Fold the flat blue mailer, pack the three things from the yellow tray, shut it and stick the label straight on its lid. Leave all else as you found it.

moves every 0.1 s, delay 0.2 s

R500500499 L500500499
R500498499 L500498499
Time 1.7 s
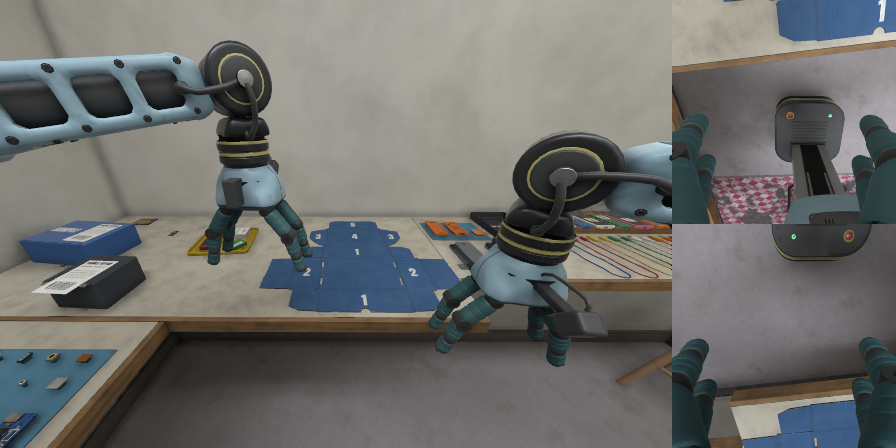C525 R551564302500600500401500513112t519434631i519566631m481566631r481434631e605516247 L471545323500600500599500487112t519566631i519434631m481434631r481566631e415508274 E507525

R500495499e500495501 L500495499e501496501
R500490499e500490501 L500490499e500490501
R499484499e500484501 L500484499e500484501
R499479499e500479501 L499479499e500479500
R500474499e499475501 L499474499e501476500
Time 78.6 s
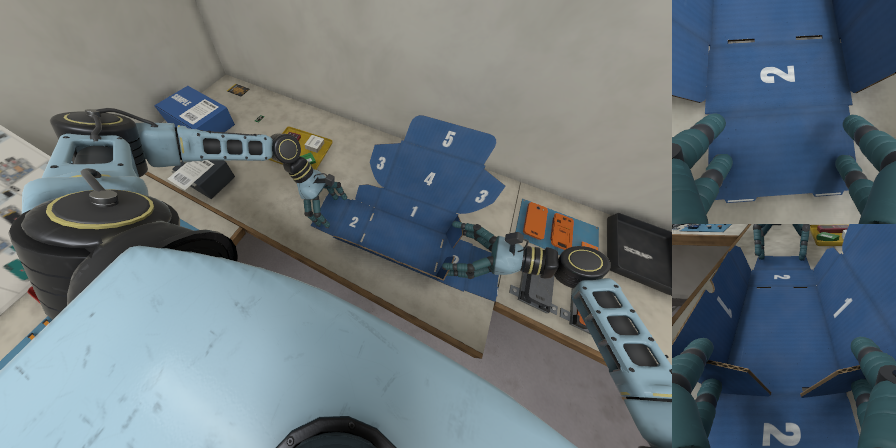C563 R575633301420547537542499591107t519437631i519560632m481565631r481438632e606591208 L496642337550582473452500412090t519553631i519447631m481448631r481552631e408565319 E529563

R497505501498500501500t499516503i500476502m500471504r500525503
R497505501t499516502i500476501m500469503r500528502
R496505502t499512500i500483499m500470501r500526500 Lr500477501
R496505502t499508499i500491498m500474500r500521499 Lm500517501
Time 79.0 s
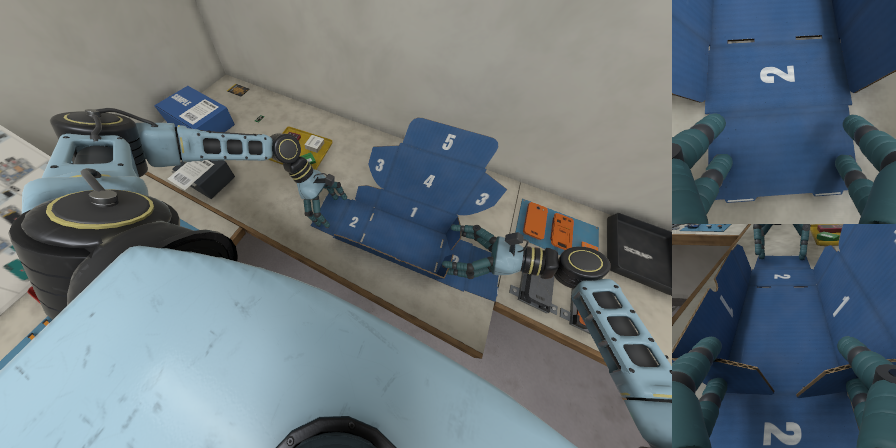C563 R575633301420547537542499591083t519447634i519545634m481559632r481445633e606591208 L496642337550582473452500412090t519553631i519447631m481448631r481552631e408565319 E529563

R496504502499499501500t499503499i500501499m500481500r500513499
R496504501499499501500t499495499i500513500m500497500r500498499
Rt499489498i500522499m500510498r500487498 Lr500477501
R497504501499499501500t499488498i500524499m500514498r500484498 Lm500516502r500478501
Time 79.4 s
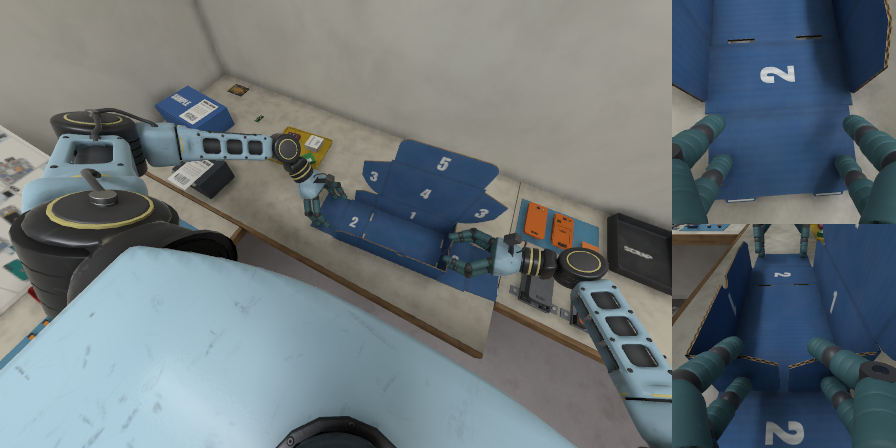C563 R575634301420547537542501591049t519461634i519526633m481538633r481464634e606591208 L496642337550582473452500412090t519553631i519447631m481448631r481552631e408565319 E529563

R498505501498500501500t499493498i500520498m500510498r500487498
R498507501t499497498i500517497m500508498r500488498 Lm500516502
Ri500515496m500507498r500490498 Lr500479501
Rt499500499i500514497m500506499 Lm500516501r500480501
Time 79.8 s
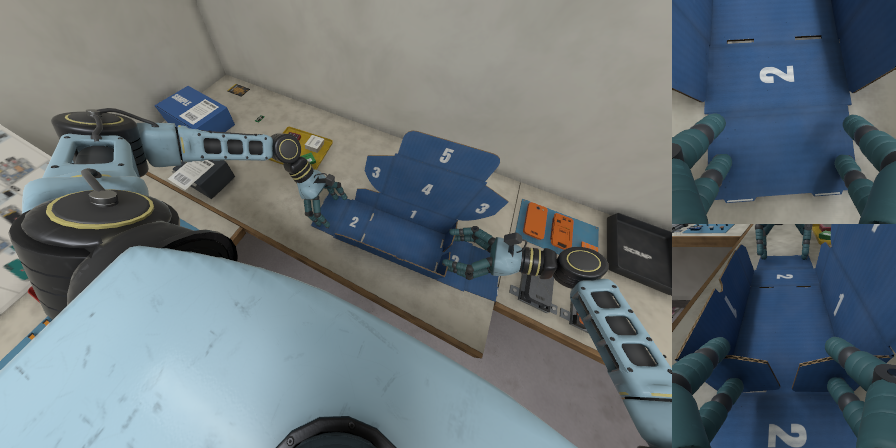C563 R575633301419547536542501591076t519450632i519541633m481546632r481456632e607591208 L496642337550582473452500412090t519553631i519447631m481448631r481551631e408565320 E529563

Rt499501499i500512497r500495499
Ri500510498 Lr500481501
Rt499501500r500499500
Rt499501501r500501500
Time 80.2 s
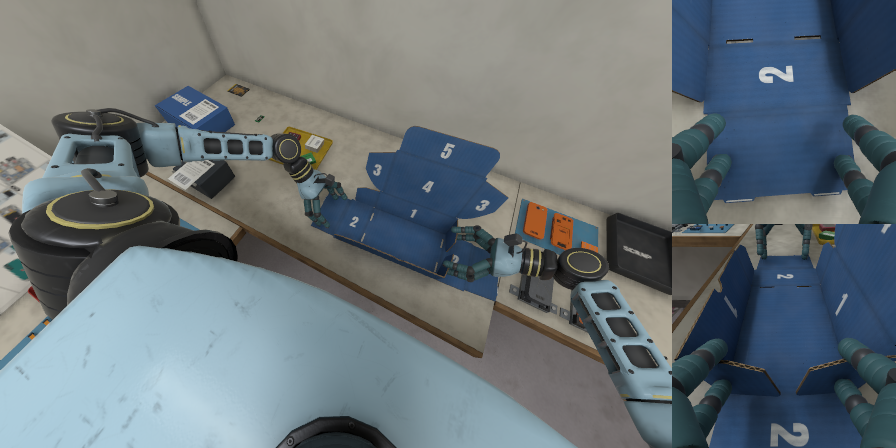C563 R575633301420547537542501591084t519449630i519550630m481551630r481447630e607591208 L496642337550582473452500412090t519553631i519447631m481447631r481551631e408565320 E529563

Ri500506499m500501501 Lr500482502
Rt500504501i500500501m500497502r500503501
Rt500507501i500491502m500491502r500509502 Lm500515502r500483502
Rt500510501i500484502m500484502r500516502
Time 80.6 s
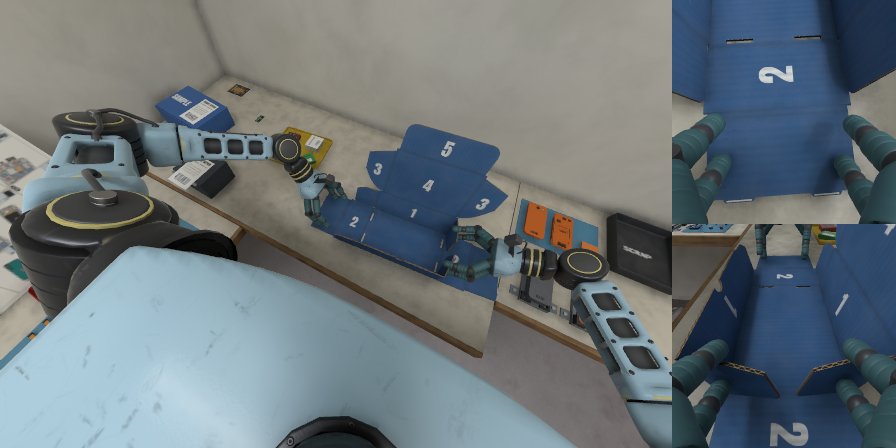C563 R575633301420547537542500591086t518450630i519552630m481552630r481447630e607591208 L496642337550582473452500412090t519553631i519447631m481448631r481551631e408565320 E529563

R498508503t500515499i500478499m500476499r500525500
R498507503t500518498i500476496m500471496r500531497 Lr500483502
R498506503t500510498i500487497m500478497r500525497
Rt500502500i500496499m500489499r500514498 Lm500513502r500483502
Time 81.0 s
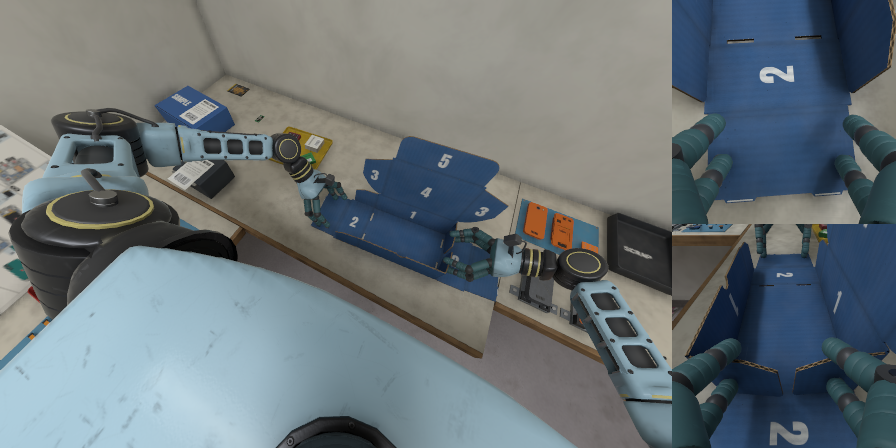C563 R575634300420547536542502591055t519462631i519533631m481542631r481455631e606591208 L496642337550582473452500412090t519553631i519447631m481448631r481552631e408565320 E529563

Rt500497501i500505501m500501501r500503500 Lr500483501
R498504503500500500500t500495501i500510502m500508502r500496501 Lm500512502
Rt500492501i500516502m500514502r500490501
R499505503t499495500i500514502m500512501r500492501 Lr500484501
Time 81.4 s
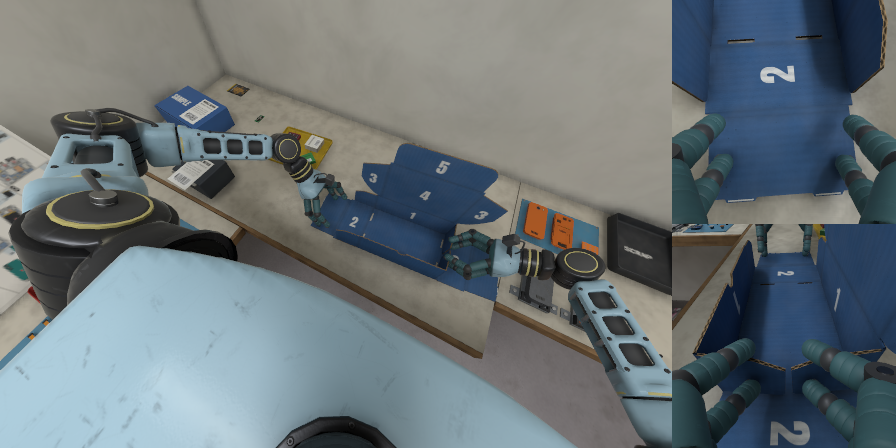C563 R574635300419547535542503591035t519470630i519521629m481523629r481473630e606591208 L496642337550582473452500412090t519553631i519447631m481449631r481552631e408565319 E529563

R500507503t499496500i500515502m500512501r500492501 Lm500512501
Rt499500500m500508501r500496501
Rt499501501i500515502 Lm500512501r500486502
R500509503i500516502
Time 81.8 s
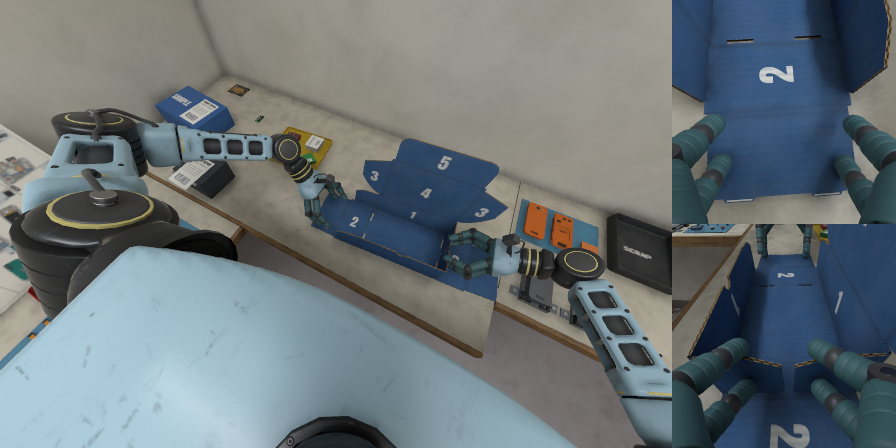C563 R574635301419547536541502591044t519465631i519525630m481531630r481468630e606592209 L496643337550582473452500412090t519553631i519447631m481448631r481551631e408565320 E529563

Ri500518502r500496502 Lm500512502
Ri500519501m500505501 Lr500487502
Ri500520501r500496501 Lm500511502
Rt498499500i500522502m500505502r500495501 Lr500488502
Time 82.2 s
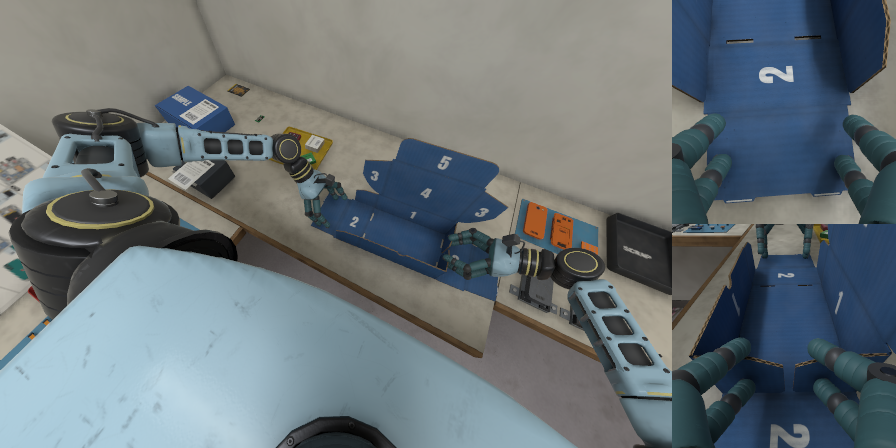C563 R574635301419547536541501591042t519467631i519526630m481533630r481468631e606592209 L496643337550582473452500412090t519553631i519447631m481448631r481551631e409565320 E529563

Ri500523502
Ri500524501 Lr500489502
Ri500524500
Ri500524500 Lr500490502
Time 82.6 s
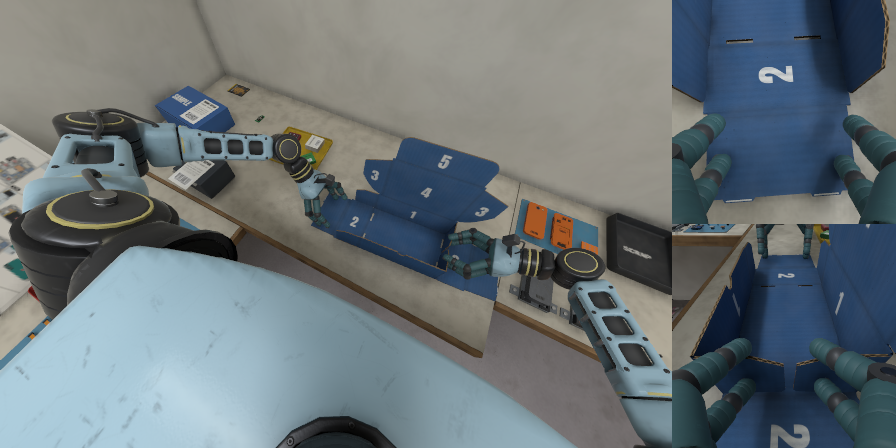C563 R574634301419547536541501591044t519468631i519527631m481533631r481468631e607592209 L496643337550582473452500412090t519553631i519447631m481447631r481551631e409565320 E529563

Ri500525499r500494500 L501510501t500503500i500497500m500508502r500493503
Rt499498499i500526499m500504500 L501507500m500507502r500494503
Ri500527498 L501504500t500505500i500495500m500503502r500498503
L501502500m500502502r500500502
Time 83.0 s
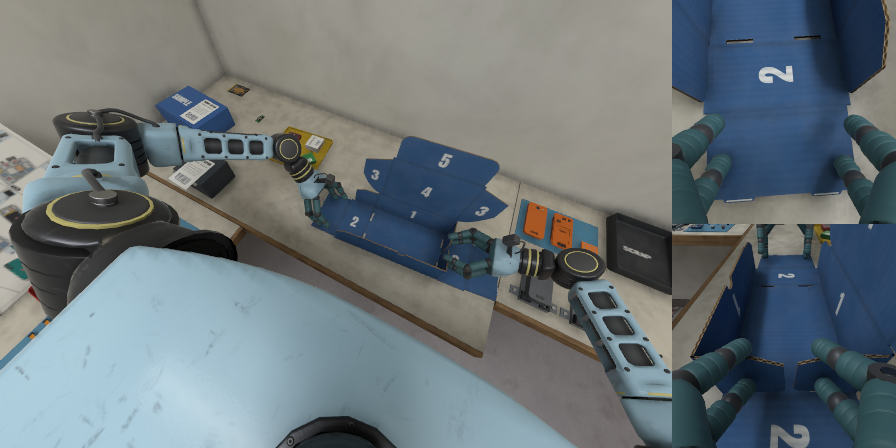C563 R574634301419547536541500591045t519468631i519529631m481534632r481468631e607592209 L496642337550582473452500412093t519555631i519446631m481448632r481551632e409565320 E529563

Ri500528498 L502499500t500505500i500494500m500498502r500505501
Rm500502500 L503497500499500498500m500496501r500508500
R501510503498501501500i500528499r500494501 L504495500499499497500t500505500i500494500m500491500r500513499
R501510502t499499501 L504494501498499496500m500491498r500510498
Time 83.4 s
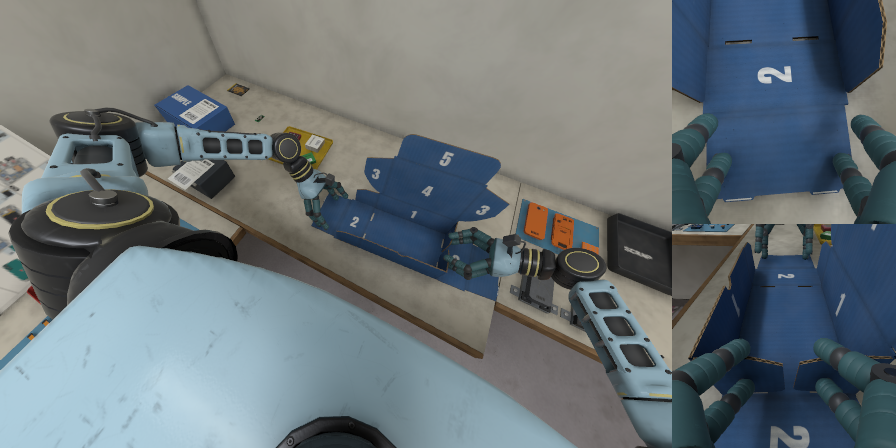C563 R574634300419547536541500591048t519467631i519530631m481535631r481467631e607591208 L496642336550582472452500412102t519559631i519441631m481447633r481551634e409565319 E529563

Ri500527498m500500501 L504494500498499495500t500505499i500495499m500490497r500509497
Rm500499501 L505495500497499494500
L506496500496499493500t500505498i500495498m500493497r500507497
Rm500498501 L507497500496499492500
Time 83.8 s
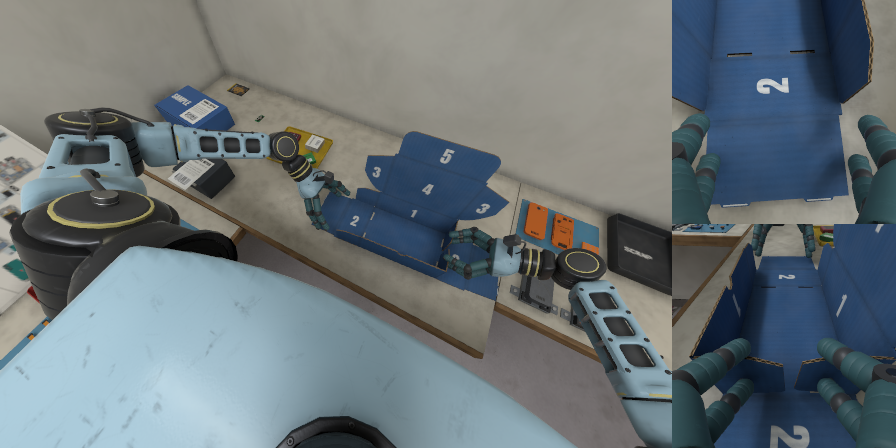C563 R575634301419546537541499591050t519467631i519533631m481536631r481467631e607591208 L497640335553579471452500412112t519565631i519435631m481437632r481563632e408564319 E529563

Ri500524498m500497501r500495501 L507497499495499492500t500506497i500494497m500493496r500506496
Rm500496500 L507497499495499491500m500495497
L507497499495499491500t500506496i500494496m500494496r500506496
Rm500495500 L507497499496498491500
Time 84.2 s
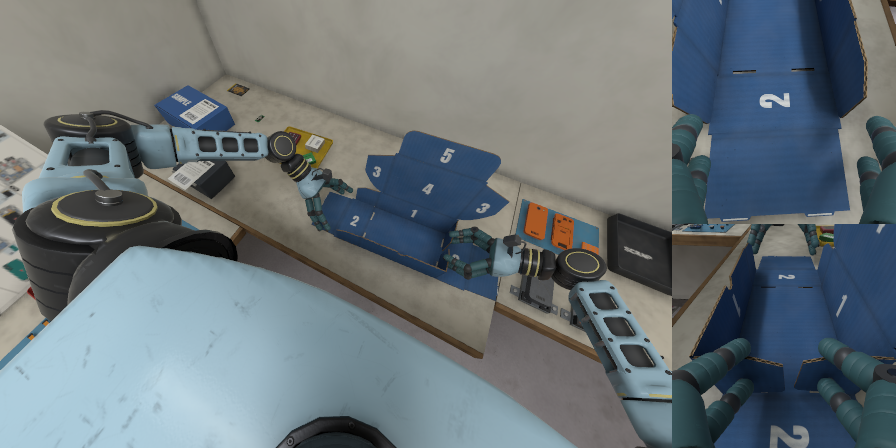C563 R575634301419546537541499591051t519467631i519534631m481536632r481466631e607591208 L500638335562572468454500411112t519571628i519429628m481429628r481571629e407565318 E529563

Ri500523498r500496500 L507497499496498491500t500505496i500494496m500494496r500506496
Rm500494500 L507497499495498491500
L507497499495499492500t500506497i500494496m500494496r500506496
Rm500493500 L508496500495499492500
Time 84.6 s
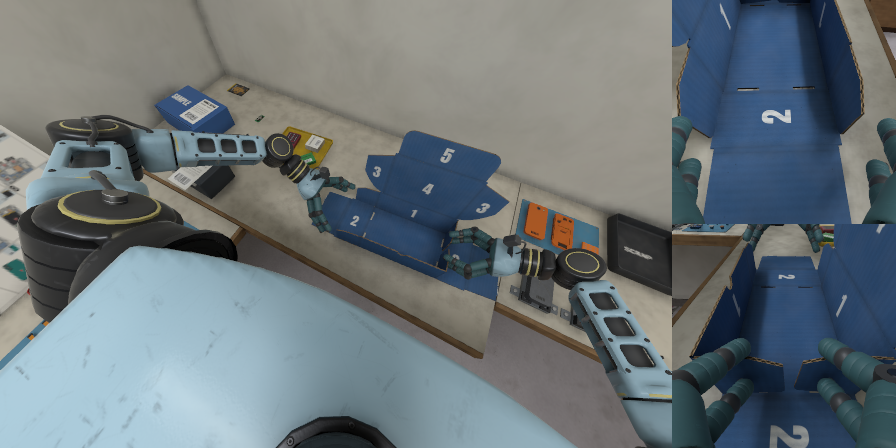C563 R575634301419546537541499591051t519467631i519534631m481536631r481466631e607591208 L501636334569564466455501411112t519576625i519424625m481424625r481576625e407566317 E529563

L508497499496499491500t500506497i500493496m500494496r500506496
Ri500523499m500492500 L508497499496499491500i500495497m500495497r500505497
L508497499495498491500t500506496i500493496m500493496r500507496
Rm500491500r500497501 L509497498495498491500t500504497
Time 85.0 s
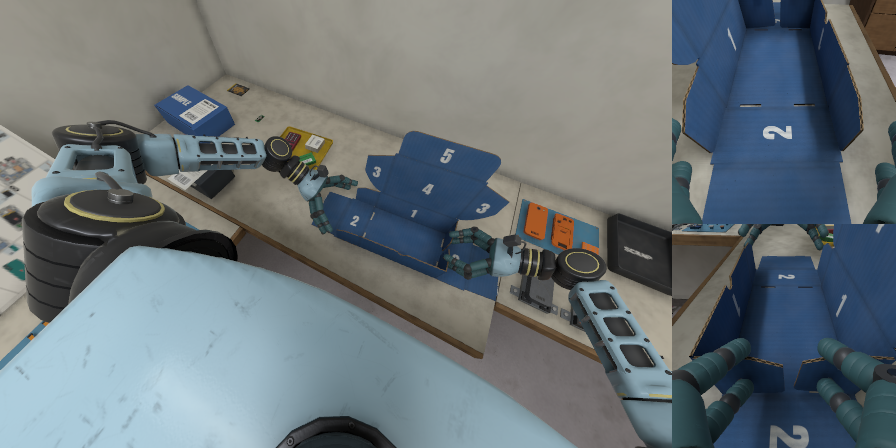C563 R575634301419546537541499591051t519467631i519534631m481536631r481466631e607591208 L504634333576554463456500410112t519584621i519417621m481418621r481582621e407568316 E529563

Ri500523499 L513498497496499492500t500504497i500496497m500496497r500504497
Rt498499499m500491499 L517499494497499493500
L520500493497499495500t500499500i500501500m500501500r500499500
L519501493m500499500
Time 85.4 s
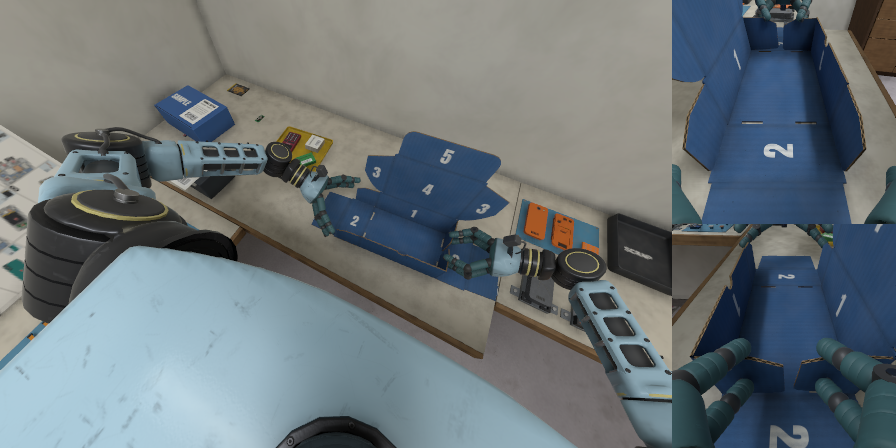C563 R575634301419546537541499591049t519467631i519533631m481534631r481467631e607591208 L507633332581544462458500409112t519589617i519412618m481412618r481588617e407571316 E529563

Rt499498500 L515502495t500499501i500503502m500503502r500497502
L510501497t500498502i500507504m500508505r500494504
Rm500500501 L505500499500500501500i500506504r500494504
Rm500502501 Lt500496503i500506504m500508505r500494504
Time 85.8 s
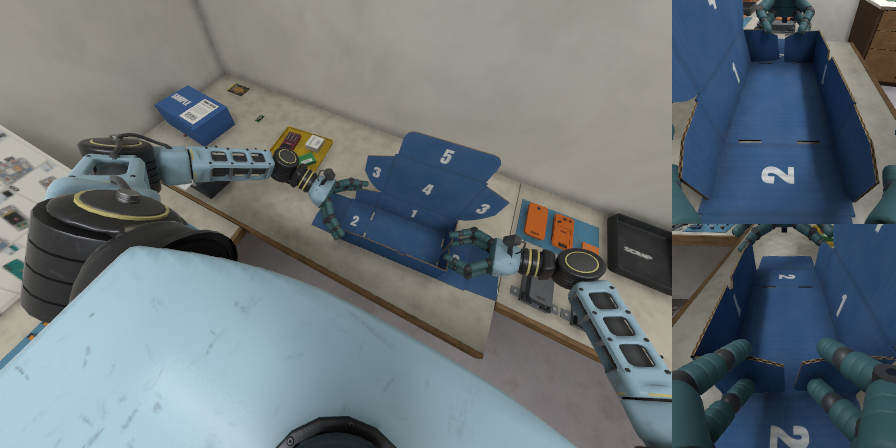C563 R575634301419546537541499591049t518468630i519533631m481527630r481467631e607592208 L512633329583540462459500409112t519586619i519415619m481412618r481586619e410574316 E529563

Rt499498501m500503501 L502500501501501501500t500497502i500504503m500507504r500495503
Rm500504500 L502500501t500496502i500504502m500507504r500495503
Rt499497501m500505500 L502500501500501501500t500496502i500505502m500508504r500494503
Rm500506500 L502500501t500495502i500505502m500508504r500494503
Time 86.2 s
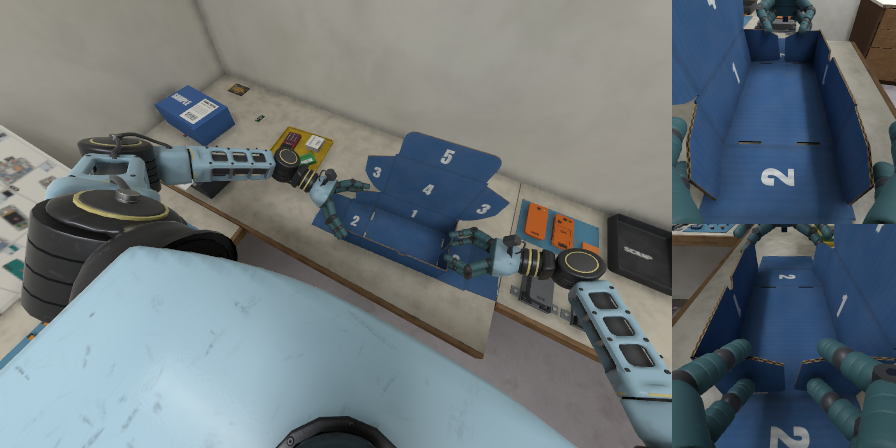C563 R575634301419546537541499591050t518467631i519533631m481527631r481467631e607592208 L513632329583541463459500409112t519583622i519422624m481419622r481579623e410574316 E529563

Rm500506501 L501499501500500501500t500492504i500508504m500511506r500491504
Rm500506501 L501499501m500509505
Rt499498500 L501499501
L501499502500501501500t500497502i500504502m500506503r500495503
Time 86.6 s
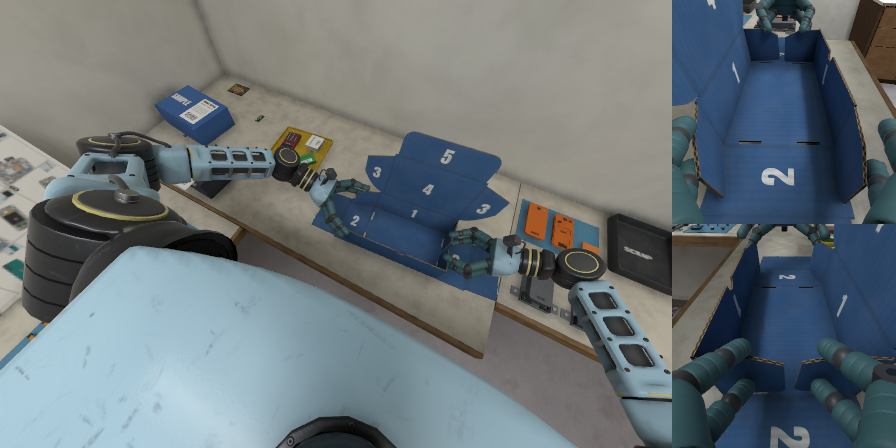C563 R575634301419546537541499591050t519467632i519533631m481531631r481467631e607592208 L513632329583542463459500409112t519575625i519429627m481427626r481573626e410573316 E529563

Rm500506500 Lt500495503i500507503m500508504r500493504
Rt499498499 L500500502500500502500t500492504i500510504m500512505r500489505
Rm500506500 L501500501t500489505i500513505m500515506r500486505
L502500500t500487505i500515504m500517505r500483505
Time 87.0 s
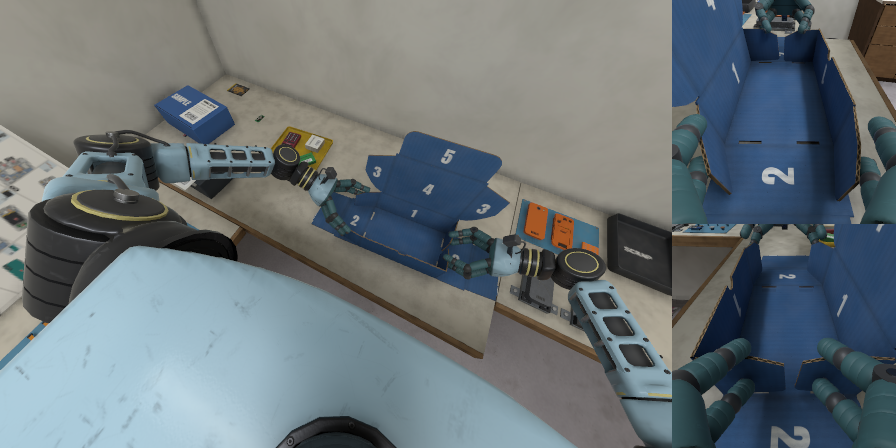C563 R574634301419546537541500591050t519467631i519533631m481532631r481467631e607592208 L513631329582543462458500409112t519570628i519435630m481432629r481567630e409573316 E529563

Rt499497500 L503500500500500501500t500498501i500497499m500501500r500500499
L504500500t500502499r500504498
L505500500501500501500t500503499i500495498m500497499r500503499
Rm500502501 L505500500t500495501i500508501m500508502r500491502
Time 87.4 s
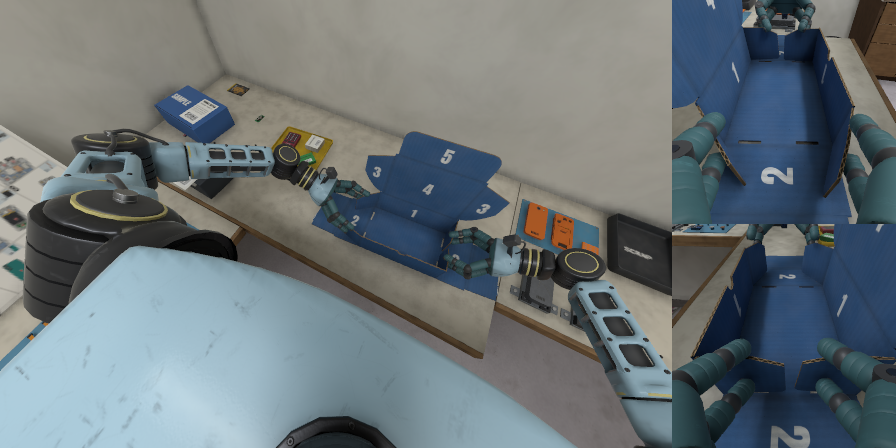C563 R575634301419546537541499591050t519467631i519533631m481535631r481467631e607592208 L513631329582544463459500409100t519560633i519444633m481441633r481559632e409572316 E529563

Rt499497501i500522499m500501501 L505500500500500501500t500488503i500519503m500519504r500480504
Lt500484503i500525503m500526504r500473504
hold
Rm500500501r500495500 Lt500496499i500507499m500510500r500490500
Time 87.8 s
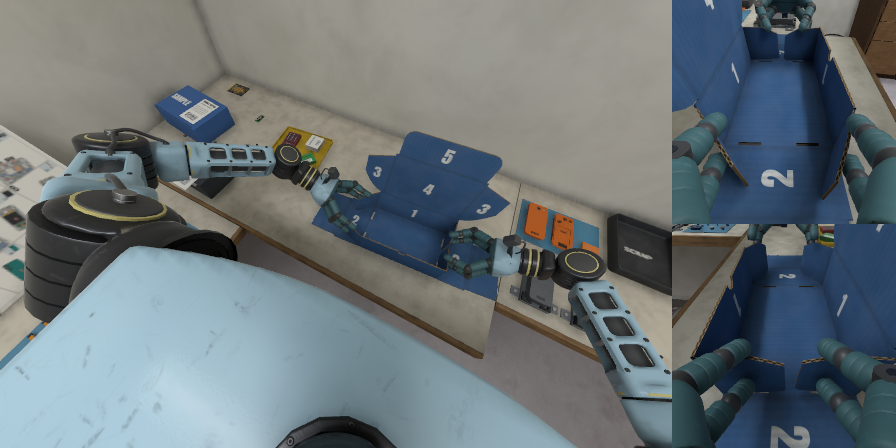C563 R575634301419546537541499591050t519467631i519533631m481535631r481467631e607592208 L514631329581545463459500409087t519554634i519451634m481447634r481553634e409572317 E529563

Lt500513496i500478496m500481494r500519495
Rm500499500 Li500476496m500475493r500525493
Lm500475493r500525493
Lm500484494
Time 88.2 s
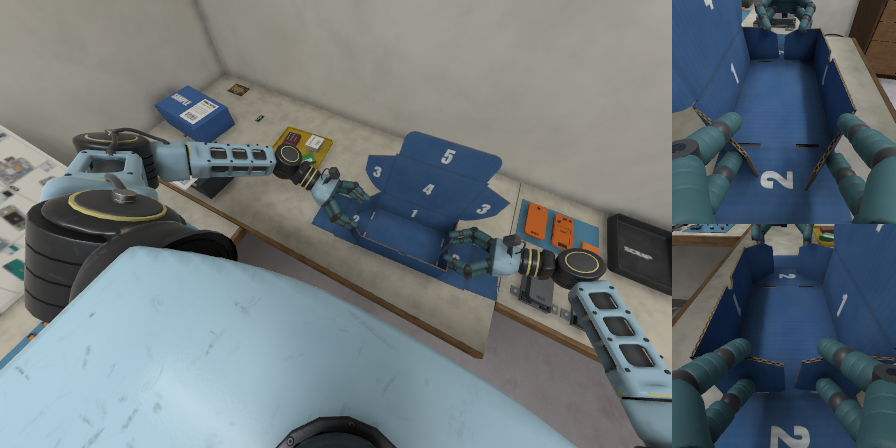C563 R575634301419546537541499591051t519467631i519533631m481535631r481467631e607592208 L514631329581545463459500409084t519553633i519453634m481450634r481550633e410572317 E529563

Rm500498500r500496501 L502502502m500491496r500501500
L503502503m500504501r500494502
Rt499498500 L503502503m500509504r500493503
Rm500497500 Lr500495502
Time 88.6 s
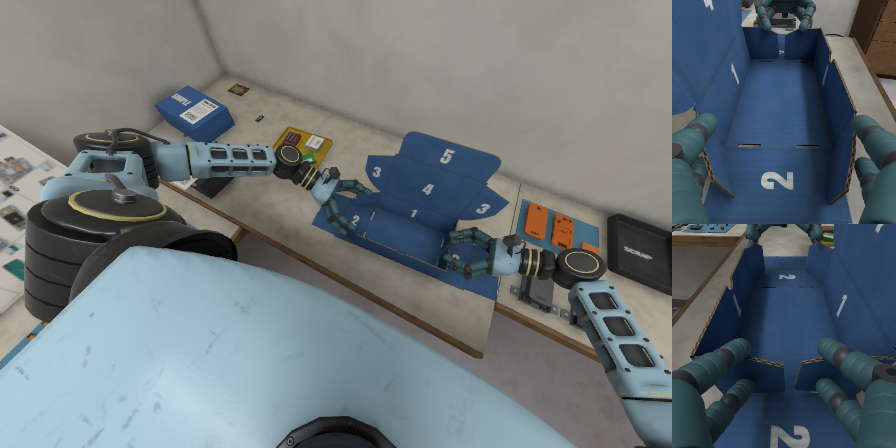C563 R575634301419546537541499591051t519467631i519533631m481535631r481467631e607592208 L514631329581545463459500409103t519560631i519441631m481431627r481567628e410572317 E529563

Lm500508503r500496501
Ri500522499 Lm500506502r500497501
Rm500496500 Lr500497501
Rt499498499 Lm500504501
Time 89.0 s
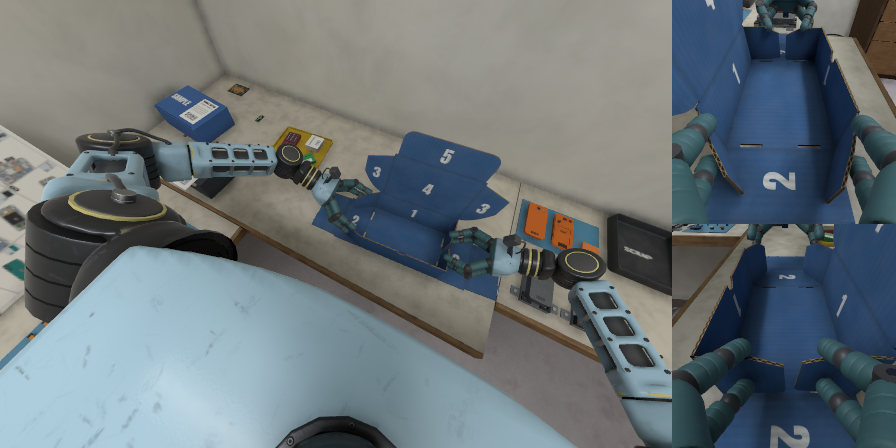C563 R575634301419546537541499591050t519467631i519533631m481535631r481467631e607592208 L514631329581545463459500409103t519560631i519440631m481439631r481561631e410572317 E529563

hold
Ri500521499m500495500 Lm500503501
hold
L502501501500500501500t500498501i500502501m500503501r500497501
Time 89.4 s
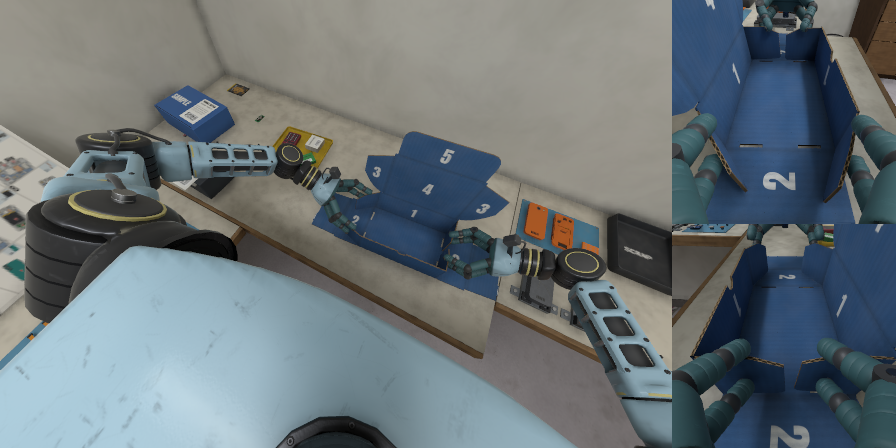C563 R575634301419546537541499591050t519467630i519533631m481535631r481467631e607592208 L514631329581545463459500409103t519560631i519440631m481441631r481560631e410572317 E529563

Rt499498501m500494500 L503501501t500493502i500510502m500510502r500490502
L504501500t500489502i500518503m500517502r500483503
L504500500501500501500t500487501i500521502m500521502r500479502e503497504
Ri500522499 L506500499t500497500i500506501m500507501r500492501
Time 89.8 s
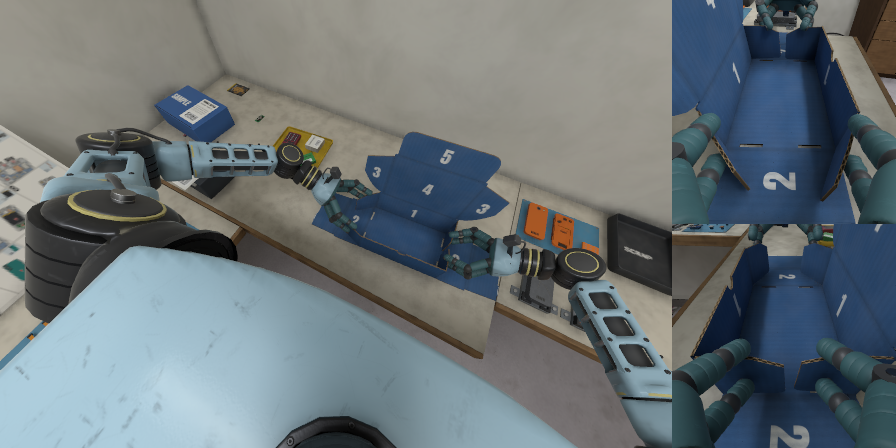C563 R575634301419546537541499591050t519467631i519533631m481534631r481467631e607592208 L515631329581546463459500409094t519556632i519445632m481445632r481556632e410572317 E529563

Rm500494500 L509500498501500502500t500500499i500500499m500502499r500497499
Rt499497500i500523499 L512500496t500500499i500498499m500501499r500498499
L515500495501500502500t500498499i500500499m500501499
L518501493501500503500t500497499i500502499m500503499r500496499
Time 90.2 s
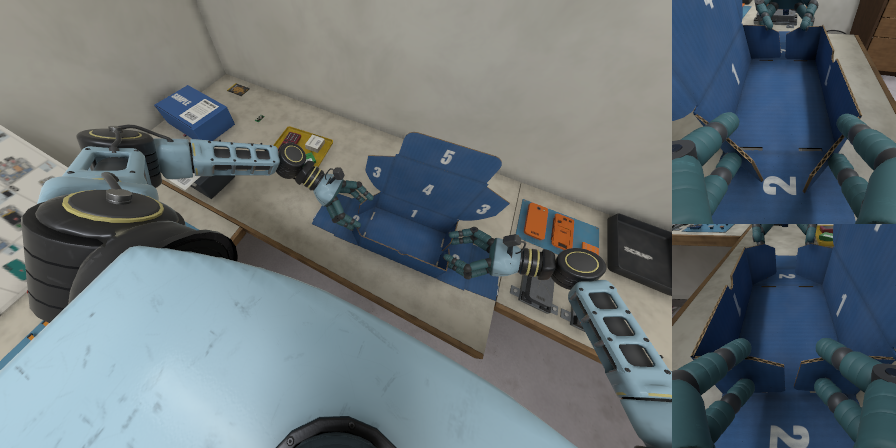C563 R575634301419546537541499591049t519467631i519532631m481533631r481467631e607592208 L516631328580547464459500409077t519549633i519456634m481455633r481546633e411571318 E529563

L520501493501500504500t500496499i500504498m500503499r500496499
Ri500523499 L521501492502500506500t500495500i500505499m500505499r500495499
L523500491503500507500t500502500i500495499m500494499r500505499
Ri500524499m500497500 L524500490504500509500t500506500i500491499m500489499r500510499
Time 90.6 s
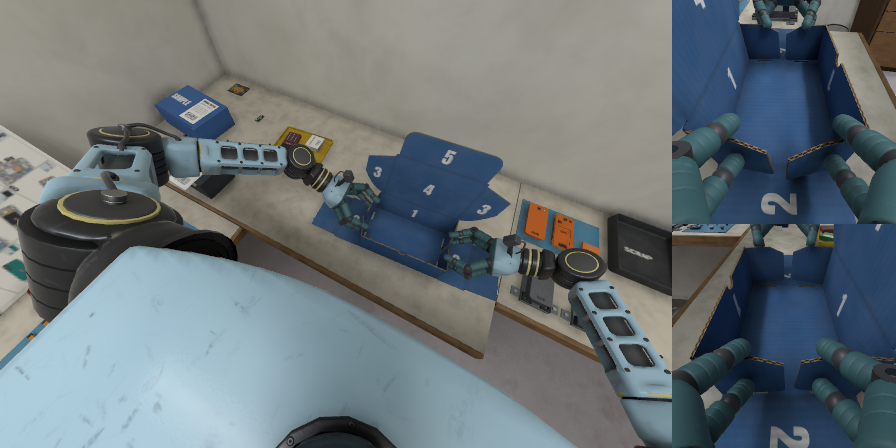C563 R575634301419546537541500591049t519467631i519532631m481532631r481467631e607592208 L521631326578551464459500409069t519545631i519459632m481459632r481542632e414572320 E529563

Rr500496501 L524501490504500509500i500491499m500487498r500511499
L522501491504500509500t500506500i500492500m500486499r500513499
Rm500498500 L521502492503500508500m500488499r500511499
L519502493503500507500t500505500i500494500m500489499r500512499
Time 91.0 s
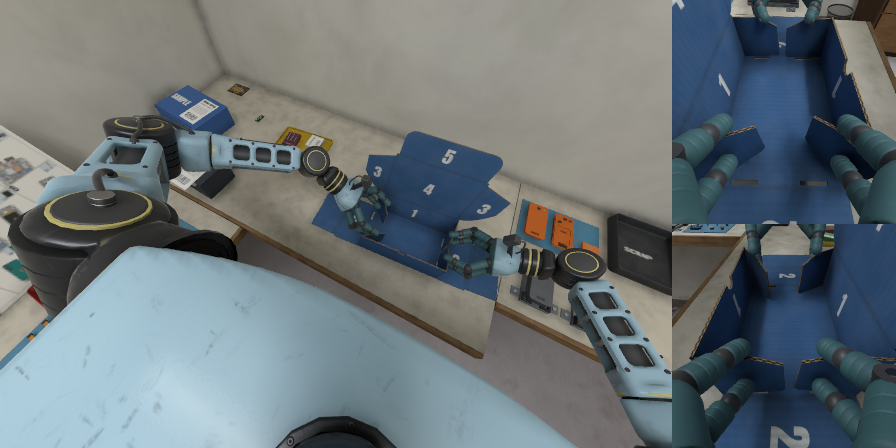C563 R575634301419546537541500591050t519466631i519533631m481531631r481467631e607592208 L528631323573560467459500409081t519549631i519452631m481451631r481549631e419571324 E529563

Rm500499500 L518502494503500506500m500491499r500510499e519494511
L515501495502500505500m500494499
hold
Rt499500501m500500499 L502501500500500501500m500499500
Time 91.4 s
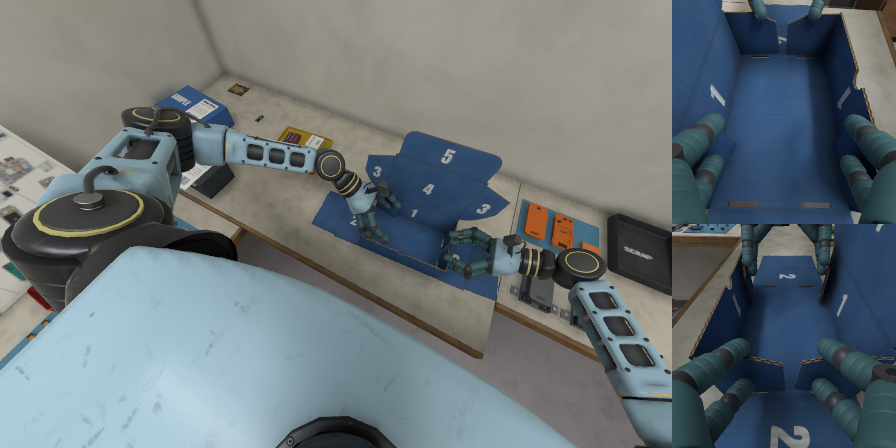C563 R574634301419546536541500591051t519466631i519533631m481532631r481466631e607591208 L534632320568567469459500409092t519554632i519446631m481440630r481556631e425569327 E529563

Rr500498501 L493500503499500499500i500499500m500501500
Rt499500500 L486499507499500498500i500501500m500503501r500502500
L479498510498500497500t500495500i500509501m500511502r500492501
Rt498500499r500498500 L476497512498500497500t500490501i500517501m500518503r500484502
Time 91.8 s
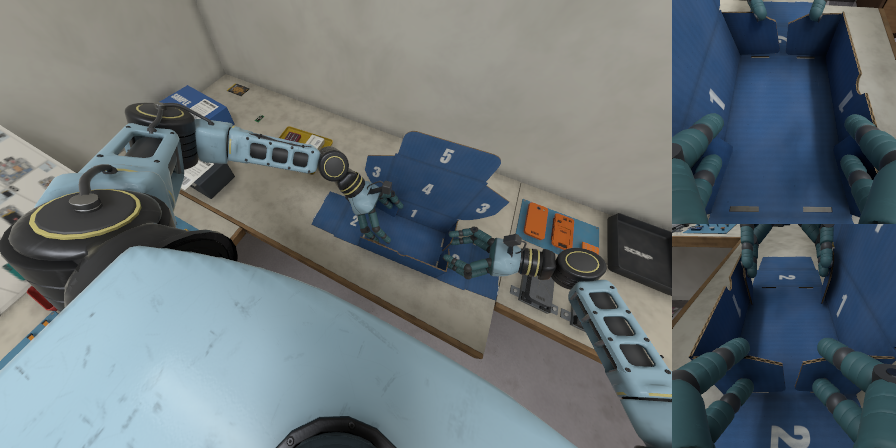C563 R574634301419546536541500591051t519466632i519534631m481532631r481466631e606592208 L534631320567567469458500409093t519555632i519445631m481440630r481557631e427568329 E529563

Ri500522499m500500501 L476498512498500497500t500484501i500524500m500525502r500476501
L478498512499500497500t500487500m500519500r500482499
Ri500521499m500501501 L479499512500502496500t500488499i500515498m500516498r500484498
L479498512503504495500t500505499i500488499m500491498r500509498
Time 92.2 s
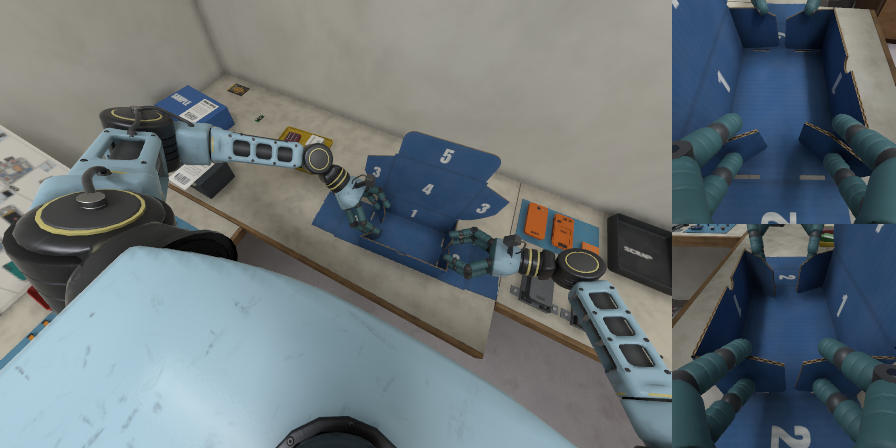C563 R575634301419546537541499591050t518468631i519534631m481532631r481467631e607592208 L526630324570564468459500409062t519542632i519464632m481460633r481539633e419568325 E529563

L479498512509509494500
L479498511514513493500t500505499i500489500m500491499r500510499
Rt499497501m500502501r500496501 L479497512518517492500
L479497512521519491500t500501500m500500499
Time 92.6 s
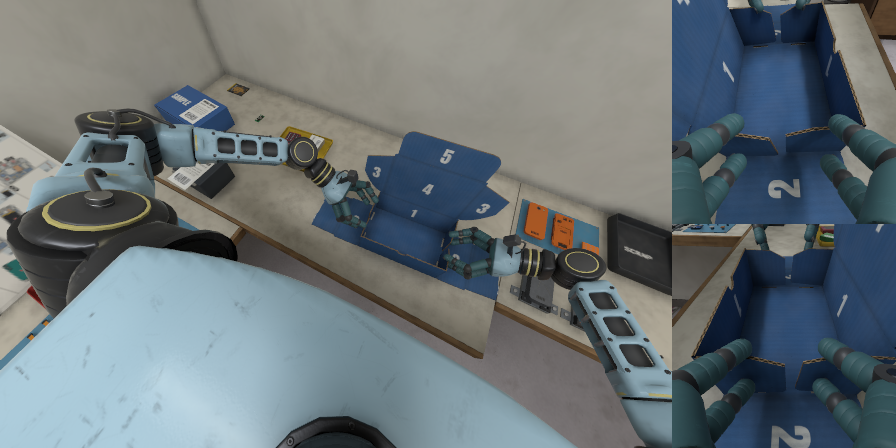C563 R574634301419546537541499591050t518468631i519534631m481532631r481467631e607592208 L518629327572562467453508412068t519543631i519459631m481458632r481541631e413567322 E529563

Ri500520499 L479496512522520490500t500496500i500508500m500507500r500492500
L479497511523520490500t500497500i500502500m500502500r500497500
L479497512523520491500t500495500i500505500m500505500r500495500
Rm500503500 L480498512522520491500t500495500i500505500m500505500r500495500
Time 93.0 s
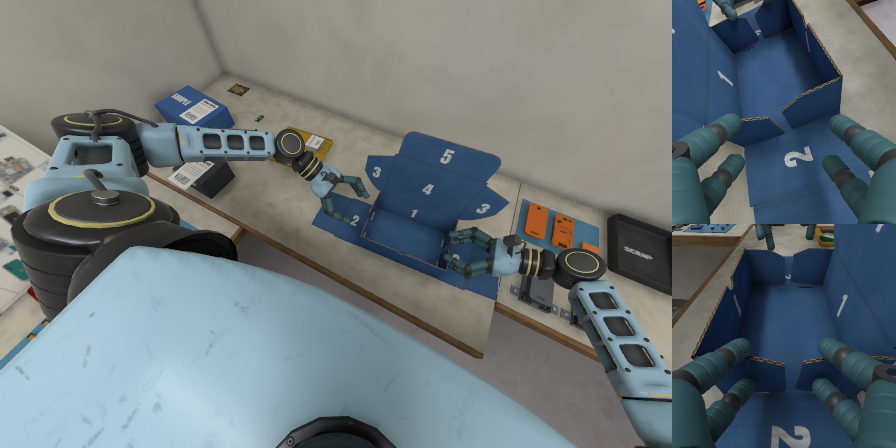C563 R575634301419546537541499591051t519467632i519534631m481532631r481467631e607592208 L510628331571562467438534430064t519541631i519461631m481460631r481539631e409565319 E529563

Rr500496500 L479500512522520491500t500495500
Rt499498499i500519499 L479502512522520490500t500495500i500505500m500505500r500495500
L478505512523520490500t500495500i500505500m500505500r500495500
L478508512523520491500t500495500i500505500m500505500r500495500
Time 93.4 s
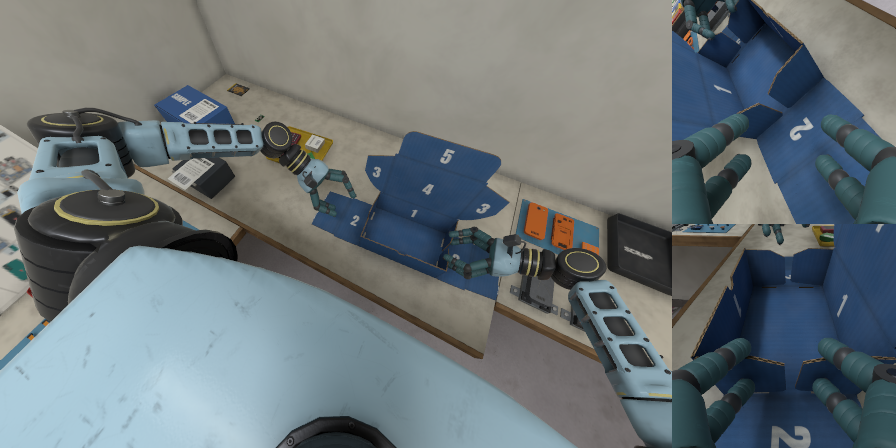C563 R574634301419546537541499591051t519467632i519534631m481532631r481467631e607592208 L503627334571563467430557458054t519535631i519466631m481465631r481534631e405563316 E529563

Rm500504501 L478510512523520491500t500495500i500505500m500505500r500495500
L479510512522520491500t500495500i500505500m500505500r500495500
Rr500496501 L479511511522520491500t500495500i500506500m500505500r500495500
Rt498497501 L481513511520518492500t500495500i500506500m500505500r500495500e498497499
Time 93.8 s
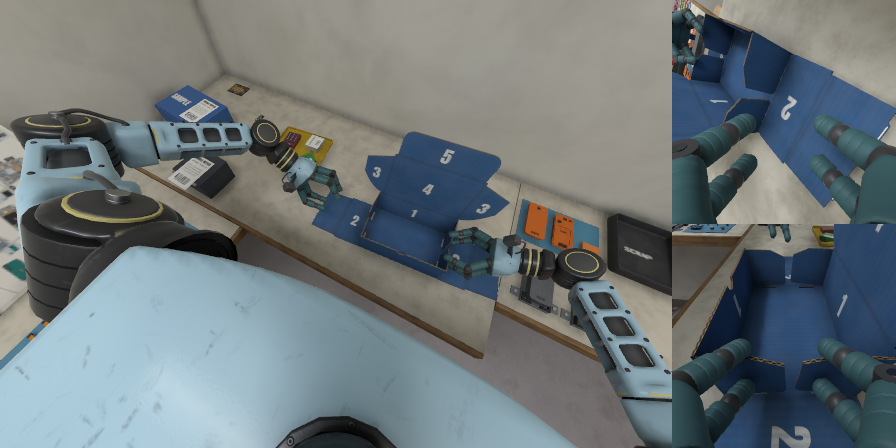C563 R575634301419546537541499591050t519467631i519534631m481532631r481467631e607592208 L495629338570563468431572493042t519529631i519471631m481470631r481529631e402562314 E529563

Ri500519500m500505501 L486518508516514494500t500495500i500505500m500505500r500495500
L492521506511509496500t500495500i500505500m500505500r500495500
Ri500518500 L498523503506505498500t500498499i500504499m500504499r500496499
L501520501t500494498i500511497m500511497r500490497
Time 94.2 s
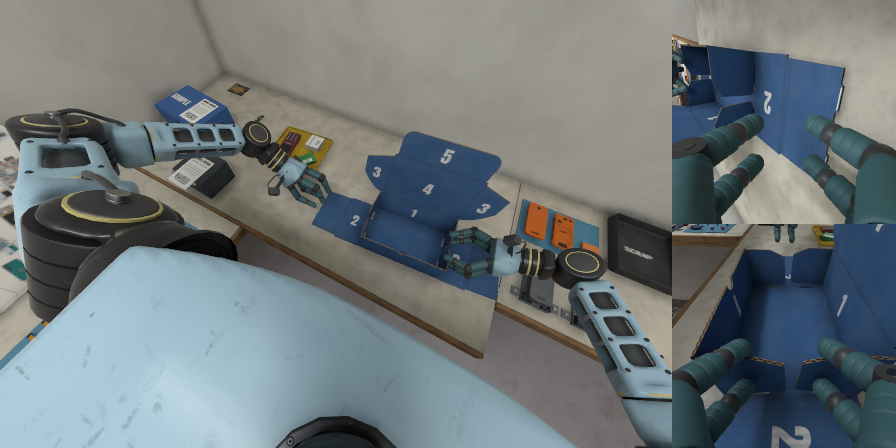C563 R575634301419546537541500591051t518467631i519534631m481532631r481467631e607591208 L488633341570564468439577520031t519524631i519477631m481475631r481524631e402561313 E529563

L502513501t500498500i500503499m500503499r500497499
Rt499498500 Lt500495499i500508498m500508498r500492498
Rm500506500 Lt500501501i500496501m500497501r500503501
Lr500504502
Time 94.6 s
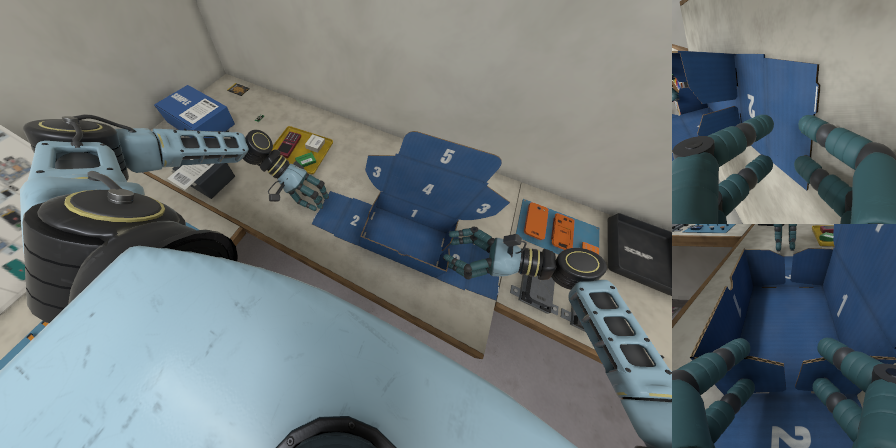C563 R575634301419546536541500591051t518466631i519534631m481532631r481467631e607591208 L488640341570564468442577527019t519519630i519484630m481483630r481517630e403564314 E529563

Lr500505502
Ri500517499 Li500497501
Rt499499500 L502503502
L502507504
L504508504
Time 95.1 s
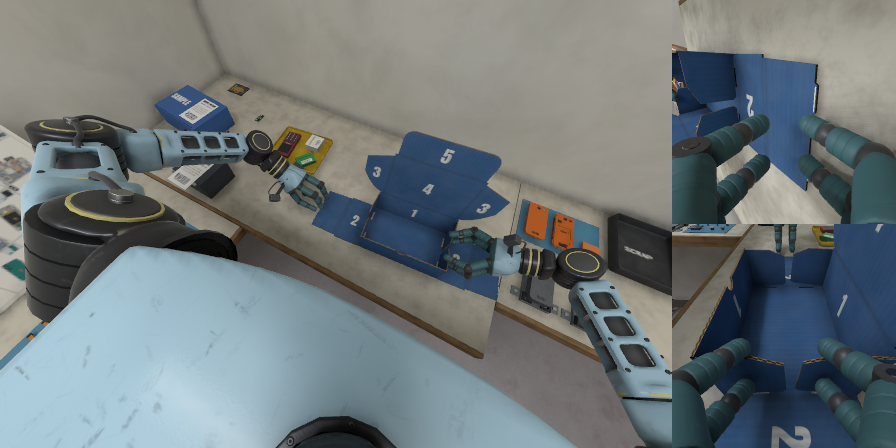C563 R575634301419546536541500591051t519467631i519534631m481534631r481467631e607591208 L488640341570564468442577527022t519519631i519481631m481481630r481520631e403564314 E529563

Rm500503501 L505507503
L506504501
Rt498498500i500518500 L506503500
L506502499
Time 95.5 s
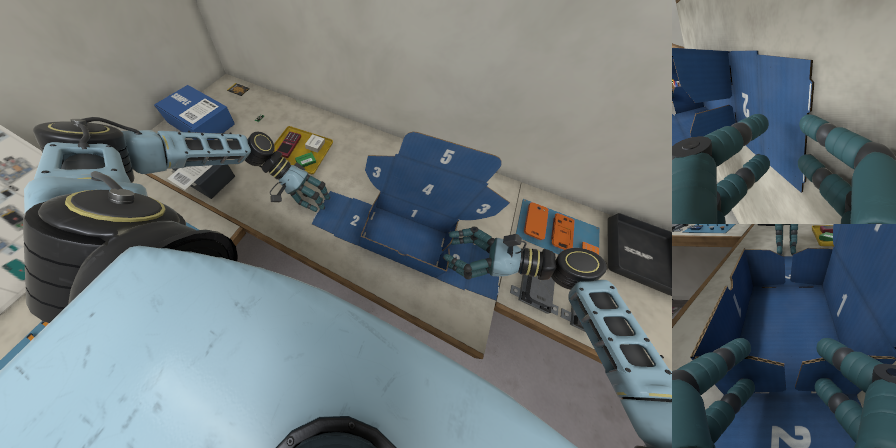C563 R575634301419546537541500591050t519467631i519533631m481534631r481467631e607591208 L488641342570564468442577527023t519519631i519480631m481480630r481520631e404566315 E529563

Rm500503501 L507501499
L506501499
Rr500495501 L506501499
L505499499
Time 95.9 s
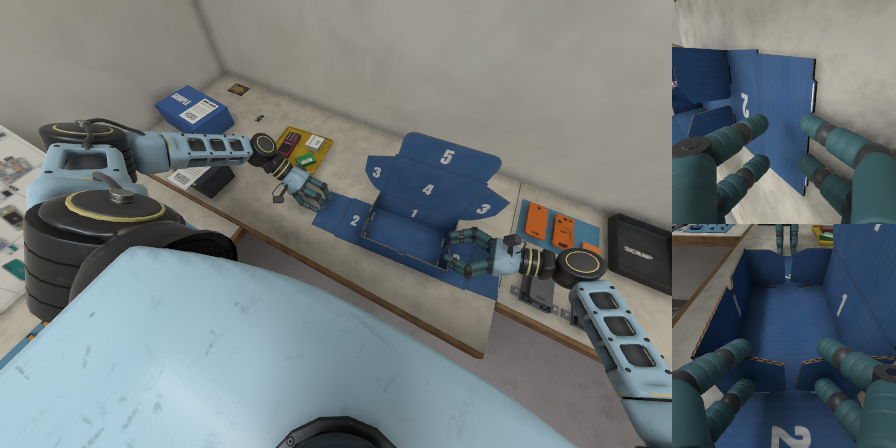C563 R575634301419546536541500591050t518467631i519533631m481534631r481467631e607591208 L489642342570565468441576527024t519520631i519480631m481480630r481520631e405566315 E529563

Rm500502501 L505497499
L505493499
L506490499
L507486498r500497499
